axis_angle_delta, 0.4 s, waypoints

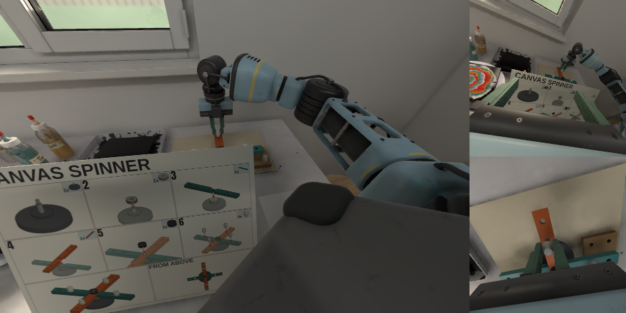R 615 -361 97, -1 0 -100, -57 -82 0, 20. L 432 126 351, 57 -72 -39, -70 -68 21, 110. Base. Head -43 43. Camera 200 -57 431, 53 -51 -68, -69 -73 0

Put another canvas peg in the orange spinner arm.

right position: 0.4 -0.2 -0.4; rotation: -0.68 -0.73 -0.05 0.1; gripper: 1.9
left position: 0.0 0.0 0.0
base: 0.0 0.0 0.0
